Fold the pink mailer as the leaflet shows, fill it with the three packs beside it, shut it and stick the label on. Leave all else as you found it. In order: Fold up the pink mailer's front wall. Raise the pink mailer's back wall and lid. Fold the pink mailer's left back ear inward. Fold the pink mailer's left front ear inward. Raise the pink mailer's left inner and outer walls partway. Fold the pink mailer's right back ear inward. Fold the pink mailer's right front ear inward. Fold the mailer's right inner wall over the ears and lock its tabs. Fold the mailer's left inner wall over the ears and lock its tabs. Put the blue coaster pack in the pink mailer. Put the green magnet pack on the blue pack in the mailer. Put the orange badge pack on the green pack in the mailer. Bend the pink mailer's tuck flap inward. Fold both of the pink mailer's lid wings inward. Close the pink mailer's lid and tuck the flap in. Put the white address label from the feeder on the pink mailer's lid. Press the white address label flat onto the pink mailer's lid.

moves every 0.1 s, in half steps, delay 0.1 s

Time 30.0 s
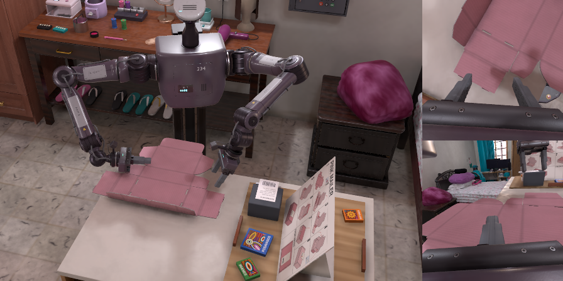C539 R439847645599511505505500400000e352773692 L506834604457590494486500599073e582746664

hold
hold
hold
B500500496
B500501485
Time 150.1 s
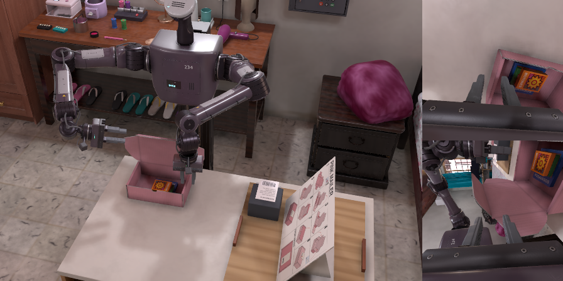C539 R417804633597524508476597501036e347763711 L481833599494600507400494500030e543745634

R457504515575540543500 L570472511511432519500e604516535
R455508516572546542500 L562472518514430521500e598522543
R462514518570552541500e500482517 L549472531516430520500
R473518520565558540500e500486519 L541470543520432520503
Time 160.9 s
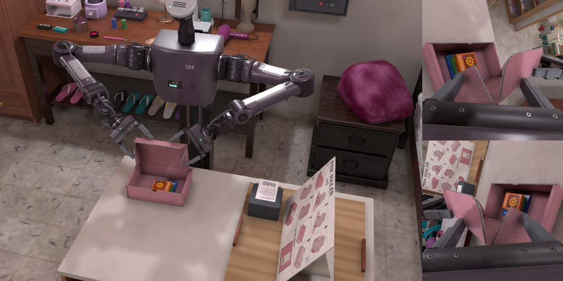C539 R435815625571558461433572483102e346760719 L469815618419558492444428542102e591759662

R495526462548500491500 L492524460546500492500
R494530464550500491500 L493528462548500491500
R492534465548500491500 L494534464549500489500
R491536469544500493500 L497534469545500490500
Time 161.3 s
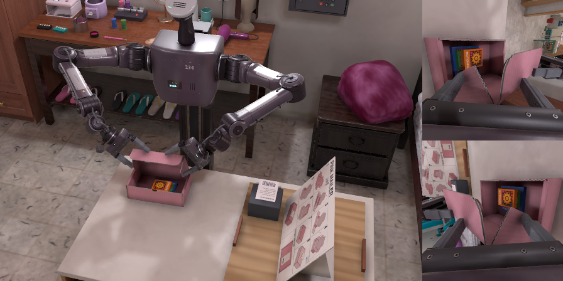C539 R433821616577562484439578511102e351757701 L467821609424563515439422514102e580757649

R497522484528500496500 L498520484528498494500
R499506498 L499504498
hold
L502496506498500501500
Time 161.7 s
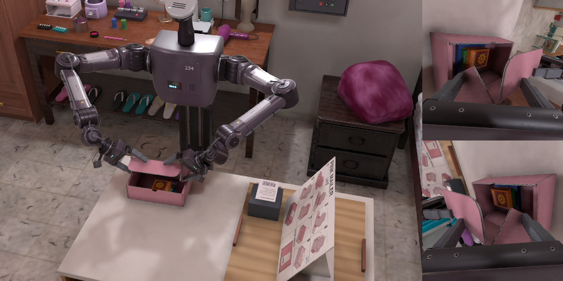C539 R432825612578562495441577525102e356758691 L466825605426562525436423500102e572758643

L501500502
R500502500
R500502500501500502500 L502498499
R494500500504498511500e515476482 L516476498
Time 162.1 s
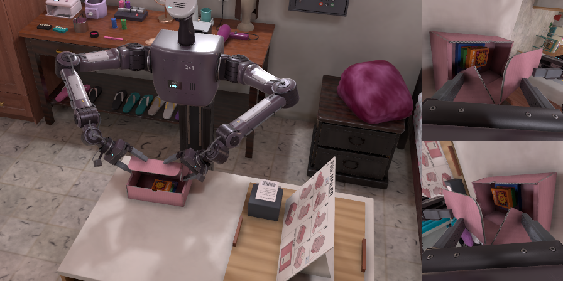C539 R432825612578562494441577525102e356758691 L467825605426562525436423501102e572758643

R487498500507496521500 L529450498
R488496502509494520500 L529434503502496499500
R490498501509496518500 L519436510506488498486
R491500499507498514500 L491460533518466491500e528494524
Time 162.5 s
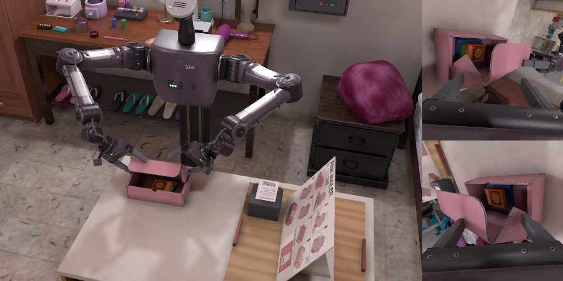C539 R430824612570571501431567527102e360751687 L472814605425562524436424498102e576755646

R494500500505498513500 L466490559529442485473e528506524
R494500500504498511500 L455510571533434484500e521512516
R494500502505498509503 L452524573533436484472
R494502500505498509500 L446546564524454489500
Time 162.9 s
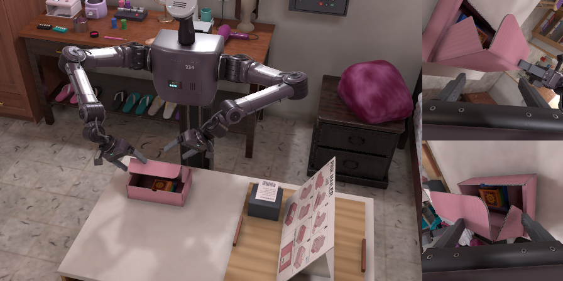C539 R429824611563577505425560528102e364747683 L465813617426567505438435455088e583755652

R496502499504498511500 L440564553513474495500
R494502500504498511500 L437578544508490497500
R496502499505498509500 L441580538502498499500e443526453
R497504499506498504500 L462562524e459520468
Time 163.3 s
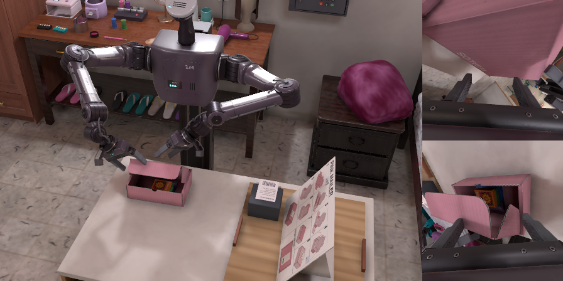C539 R428824611558581509421553529106e368744680 L452828629429570500445443439074e575759644

R499506496505498502500 L486542509
R500504487492500503500 L500526500
R501502472479500506500 L503516497
R495504455482500504500 L501506496
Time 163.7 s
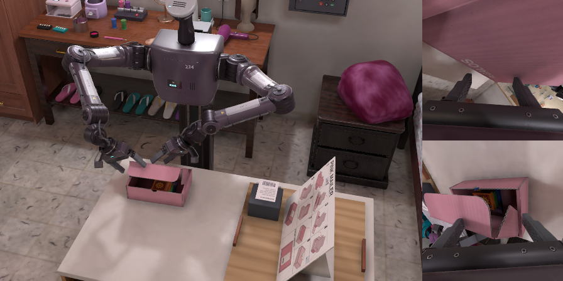C539 R427825608556583507419552527105e370743678 L448837631428570499445443439074e569763640

R490514442 L499500498
R489524440
R493526450
R496514472
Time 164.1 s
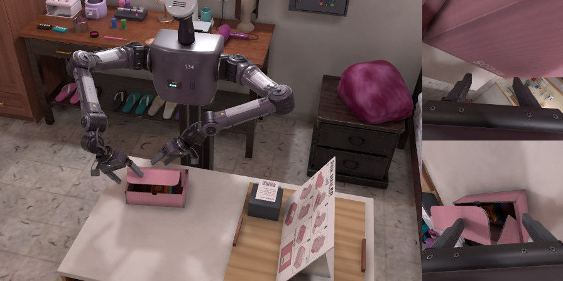C539 R425829595555583504419553525106e376746672 L448837630428570499445443439074e569764640

hold
L499496504
hold
hold
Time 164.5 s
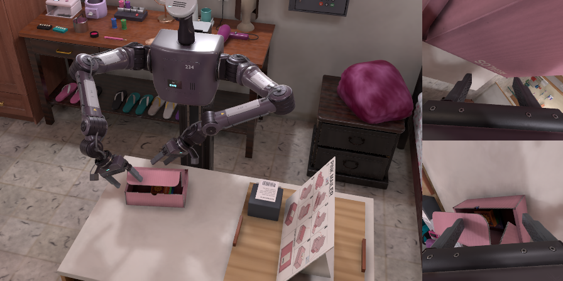C539 R425830593555583503419553524106e379747669 L448837630428570499445443439074e569763640

hold
R499502503
R499502503
hold
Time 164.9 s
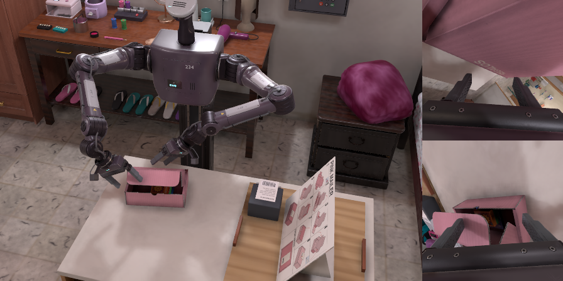C539 R425830593555583503419553524106e378748669 L448837630428570499445443439074e569763640

hold
L488496491500488500500
L478494480500480500500
L481496481500484500500
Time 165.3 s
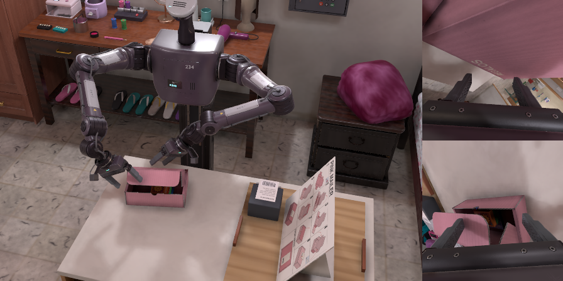C539 R425830593555584503419553525106e378748669 L446836628428570495449443436074e568764639

R500500500500498500500 L487498488500490500500
R505500483500486500500 L495500491500494500500
R508500468499476503500 L501502496
R509498467499482503500 L503502497
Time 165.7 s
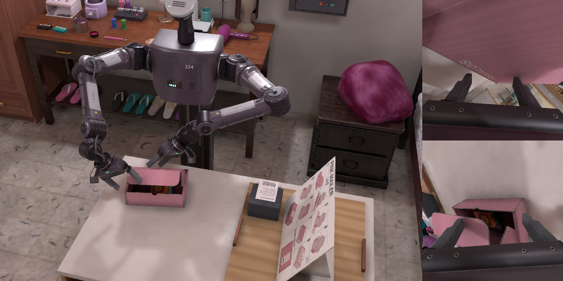C539 R424831590555583507417553519105e382748667 L444836625429570490453443433074e565764637

R505496479
R500496494 L501502502
hold
hold
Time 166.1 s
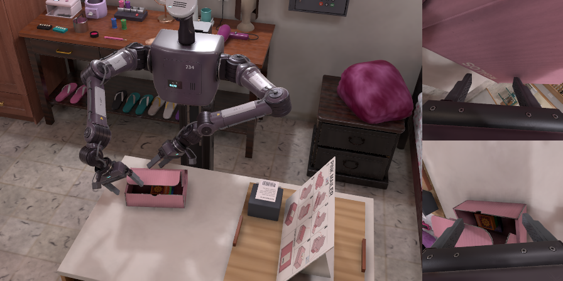C539 R426830586554584510416552514105e391750661 L444837625429570490453443433074e565764638

hold
R501504504500498500500 L499496496500498500500
R504510505500496500500 L497492492500496500500
R503516509 L498496494
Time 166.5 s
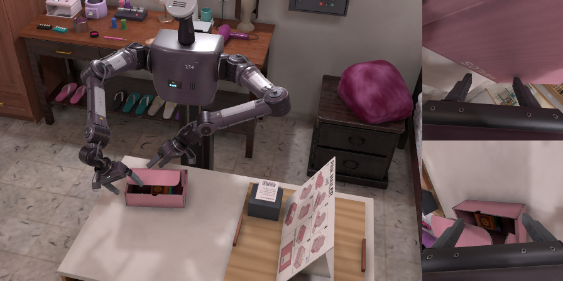C539 R426831586554584510416552513105e391750661 L444836624429570489454443432074e565764637

R501520515 L499500498
R500520517 L500502500
R501518521
R502514523 L500504500
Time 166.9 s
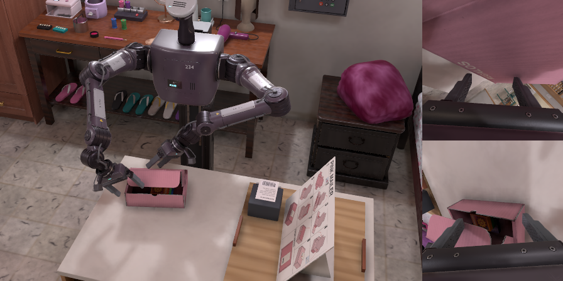C539 R426835588554584510416552513105e390751662 L443836623429569489454443432074e565764637

R502512523
R501510525 L501502502
R501510527500498500500 L501502502
R500504519
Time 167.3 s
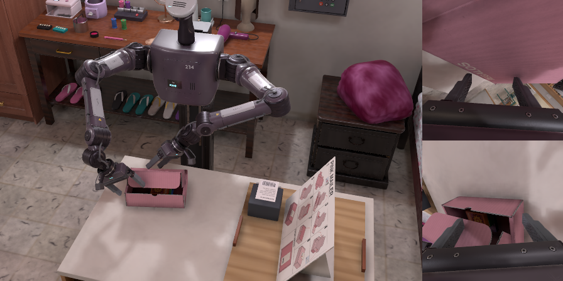C539 R426838593554584510416552513106e385751664 L443836623429570489454443432074e564764637

hold
hold
hold
R501510508 L500508500
R502520512 L500516500
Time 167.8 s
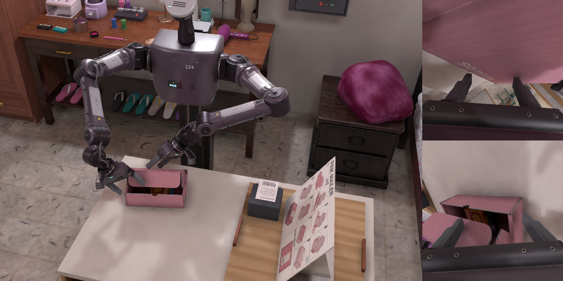C539 R426838594554584510416553513105e384751665 L443836623429569489454443432074e564764637

R502524506 L502520499
R501520497 L502522499
R501516496 L504522499
R500508494 L503522497
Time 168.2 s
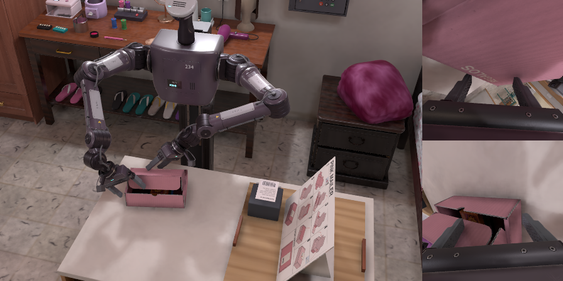C539 R426843594554584510416552513105e384754664 L443839624428569489454442432074e564766637

R502506493 L501520497
R502508493 L502518499
R501506497 L503514501
hold
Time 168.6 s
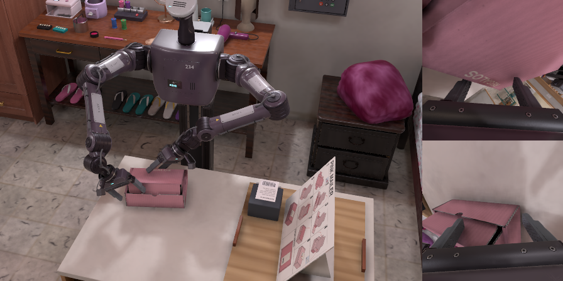C539 R426845592554584510416552513105e386756662 L443842623428569489455442432075e564768637

hold
R501484496
R500468489
R498450494498498501500
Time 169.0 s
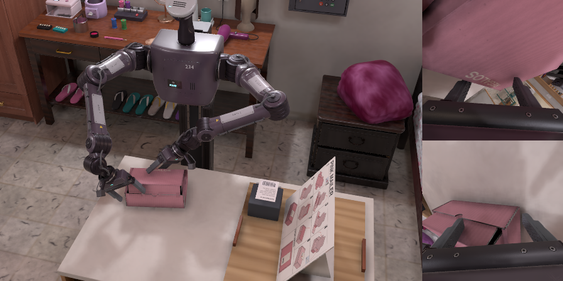C539 R426845591554584511416552513105e387756662 L443843623428569489455442432074e564768637

R502446512494498500500
R504470541483500500500
R506500564475500501500e410496562
R504518547481500500500 Le492496494
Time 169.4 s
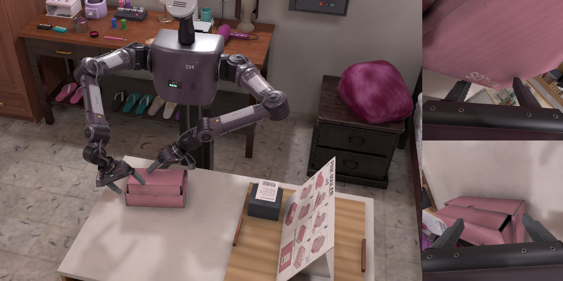C539 R427836594553584506415553508105e380749667 L443843623428569489455442432074e564768637

R502530518491500499500
R506538498
R504540494
R501536496
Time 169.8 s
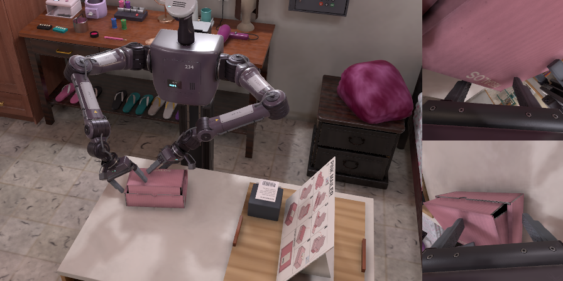C539 R427842600553584498416554503105e372753673 L443843623429570489455442432074e563767637

R500530500
R501526502
R501522504
R501514504
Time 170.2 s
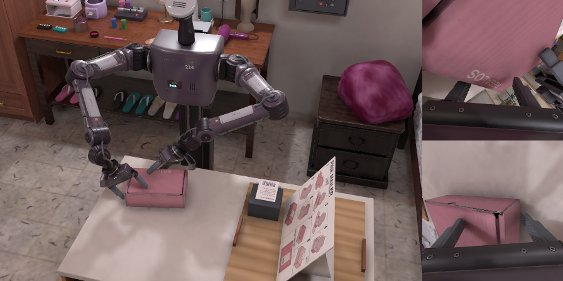C539 R427849598554584498416554503106e373756671 L443844623429570489454443432074e563767636

hold
hold
R501476504499500503495 L524478506
R498450505499500503483 L548456508497502499497
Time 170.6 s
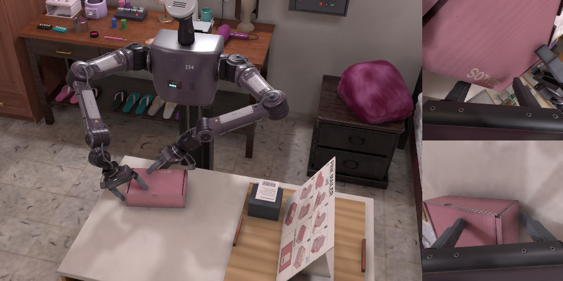C539 R427850598554584498416554504106e373757671 L443844623429570489454443432074e563767636

R480434509 L570450505492512494500
R457434517501500502469 L587458499486526490500
R437436520 L598464490480538486497e561466552
R430438523500498500471e477476531 L609468484475546483493e557468558
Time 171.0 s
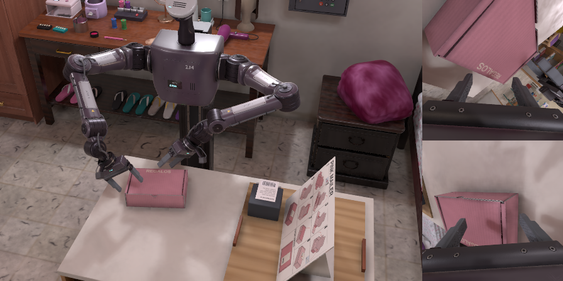C539 R422838600553585497415553504089e370750676 L458834623431572491446441440071e576762645

R428440524 L613470483472550482500
R433442522502500499500 L613470483472550480496
R460464514 L610470480474546480500
R487488507 L603474474474534482497
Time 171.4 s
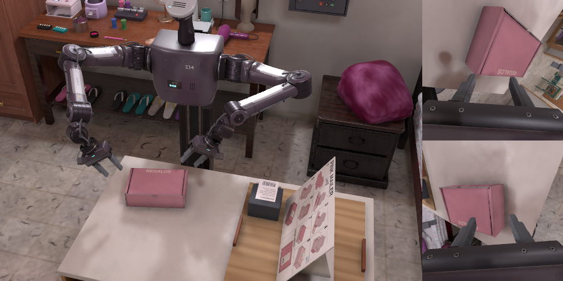C539 R407825605553585497415553503060e364744684 L482827619439579499423441477060e589757658

L572484453478502485500
L540494433479468488496
L519500421478446493500e496494495
L509500418478436497496e488488485
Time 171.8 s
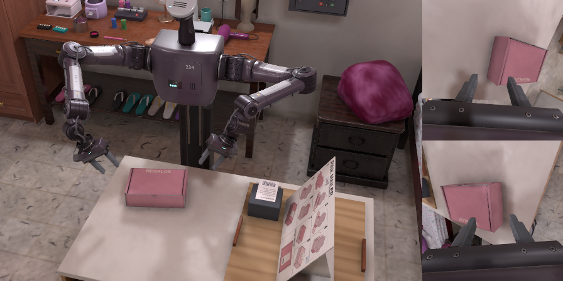C539 R405823605553585498415553504060e364743685 L499823609449585486416447489053e593757665

L506498417476434504500
L508498416474434509496
L509498418471436515500
L509496418468438518497
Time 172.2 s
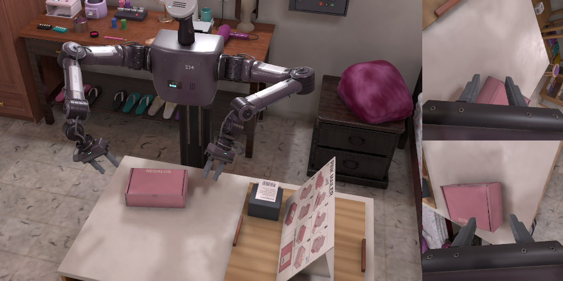C539 R405823606553585498415553504060e364743685 L500824590463578450430441460045e591756661

L511496418465440521500e465504455
L510494420464442525496e460506453
L510494422463446528500e455512452
L510492422460450529496
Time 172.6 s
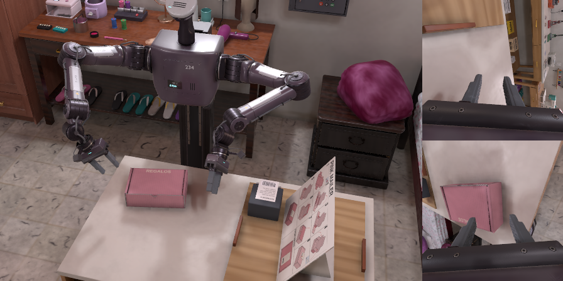C539 R405823605553585498415553504060e364743685 L503823572483557420463421452038e584757653

L511492424456452533500
L513494434458458532500
L508496463473476518500
L503496490489492506500
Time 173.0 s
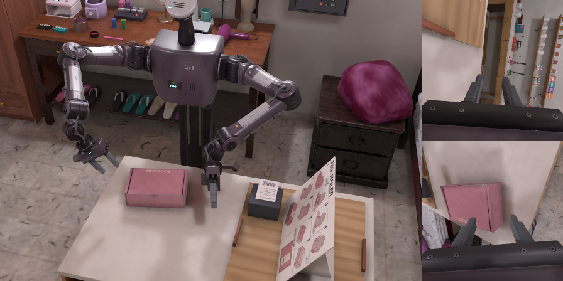C539 R405823605553585498415553504060e364744685 L505821555504528404498404472034e573762643

L501496502
hold
hold
hold
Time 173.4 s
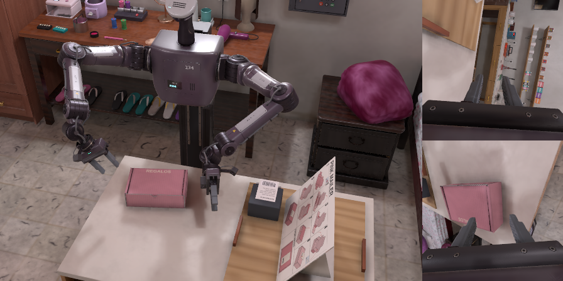C539 R405823606553585498415553504060e364744685 L505821553507524403502403476034e571762642

L500500500
L499500498
hold
hold
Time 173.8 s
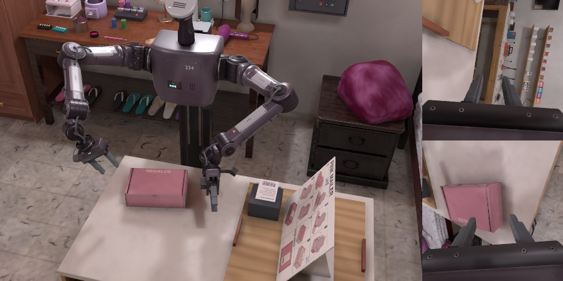C539 R405823605553585498415553504060e364744685 L505822553507524403502403476034e571762641

hold
B499498503
B496492512
B493483526
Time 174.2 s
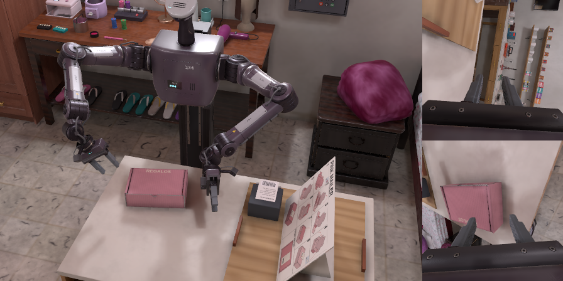C539 R406823605553585498415553503060e364744685 L506822553508524403502403476034e571762642

B490474540
B487467550
B484461559
B482456566
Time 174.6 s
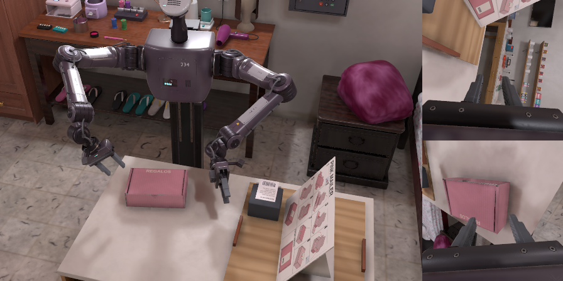C539 R412823604553585505416553492060e360744679 L518822566520524405505403476034e571762659

B482453570
B482452572
B483453571
L498500501 B484456567
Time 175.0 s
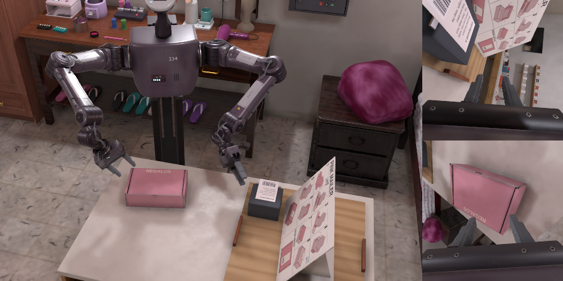C539 R422823604550585517420553473060e356744666 L535821590541524412510403478034e566762692

R501500502 B485460560
B486466552
B489473542
B492481530
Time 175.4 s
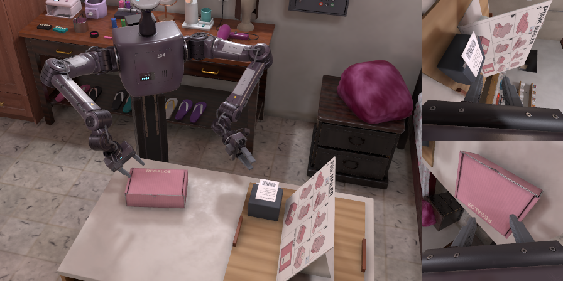C539 R430823606547585526426553460060e355744653 L543821611556524421514403480034e556762719

B496490516
hold
hold
hold
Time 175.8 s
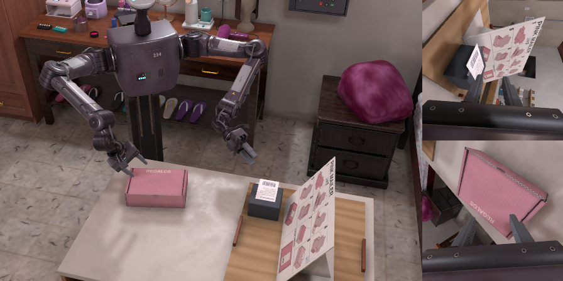C539 R433823606546585528427553457060e355744649 L545822617559524423515403481034e552762727

hold
hold
hold
hold
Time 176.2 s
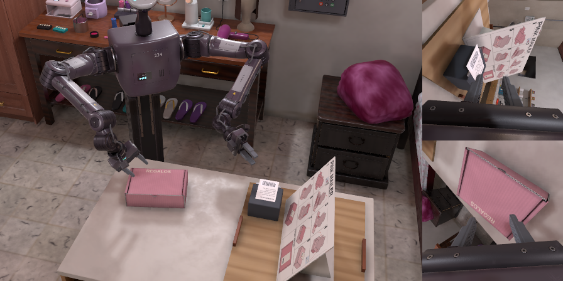C539 R433823606546585528427553456060e355744650 L545821617559524423515403481034e552762727

hold
hold
hold
L512498510500498500500
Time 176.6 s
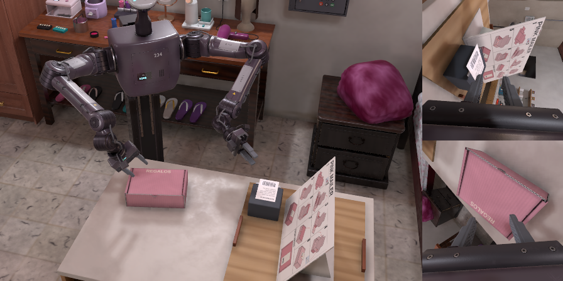C539 R433823606546585528427553457060e355744650 L545822617559524423515403481034e552762727

L525498517500496500500
L519498512
hold
hold
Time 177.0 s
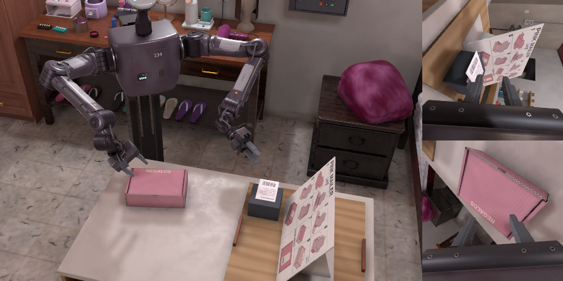C539 R433823606546585528427553456060e355744650 L549821619560524424515403481034e553762729

hold
hold
hold
L498496505
hold
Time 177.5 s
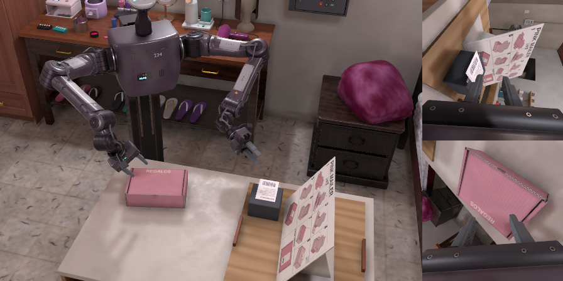C539 R433823606546585528427553456060e355744650 L549821618560524424515403481034e553762729

hold
hold
L499534492492500494497
L501566485485500486496
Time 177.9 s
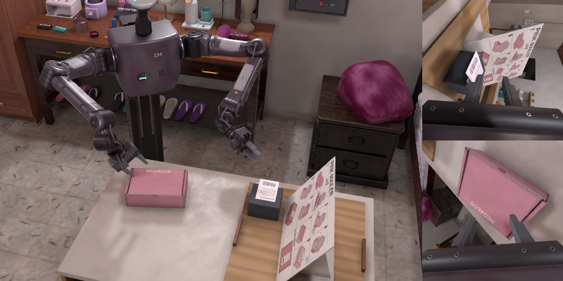C539 R433823606546585528427553456060e355744650 L549822618561523424515403482034e553762730

L505566479482500485500
L507554478483500487497e454538425
L512540481485500488500e471564455
L518528479488500490497e480570473
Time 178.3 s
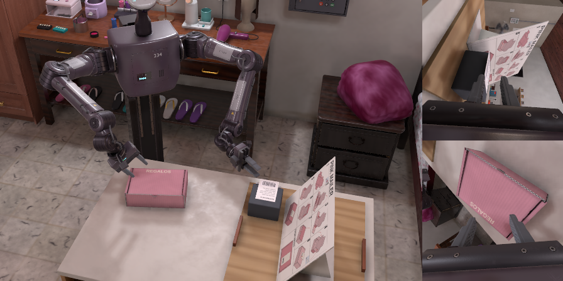C539 R433824606546585528427553457060e355744650 L550836613562507422504400495028e543764711

L524514477491500493500e487558488
L524504472e498548501
L519500481
hold
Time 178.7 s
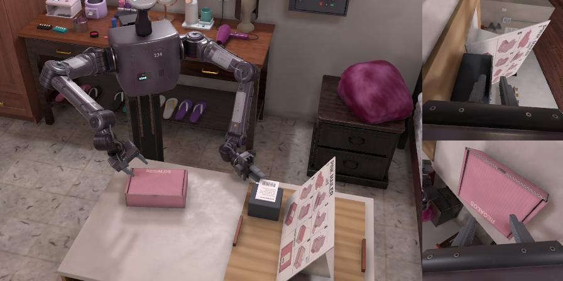C539 R433823606546585528427553456060e355743650 L555839607563500422500400500025e540776708

hold
L499496503500500500476
hold
hold
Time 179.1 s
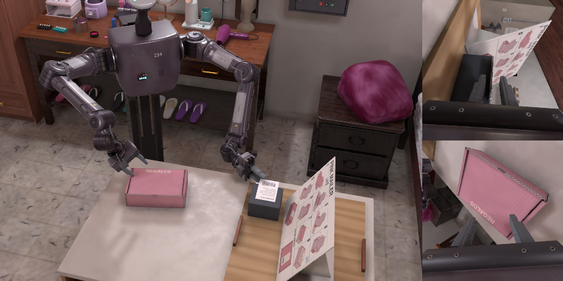C539 R433823606546585528427553456060e355744650 L556839607562500422500400500025e540776709

hold
hold
hold
hold
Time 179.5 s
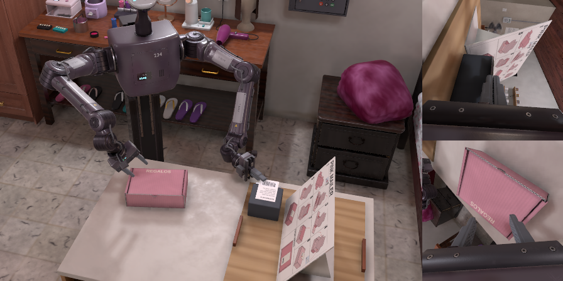C539 R433823606546585528427553457060e355744650 L556839607562500422500400500000e540776709

hold
L497482503e505502509
L497464503501500502500e516498522
L496448508506500506500e533492539
L493436511512500509500e539486556
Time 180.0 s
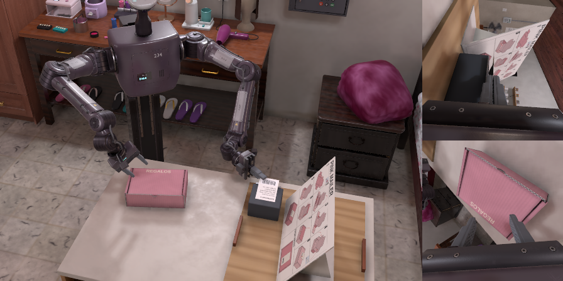C539 R433824606546585528427553457060e355744650 L555836606562501422501400499000e542776711

L493428511512500509500e536488559
L493432509512500509500e529490551
L496458506506500506500e515500531
L499486503e503506508
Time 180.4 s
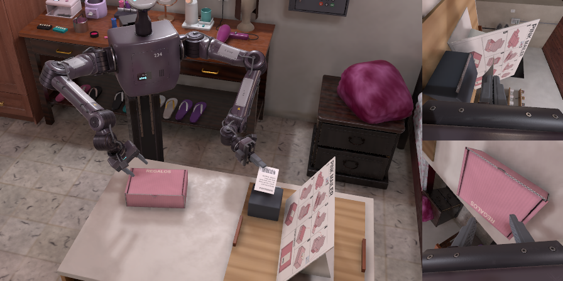C539 R433823606546585528427553456060e355744650 L554821608562512423508401490000e551772724

Le497504497
hold
hold
hold
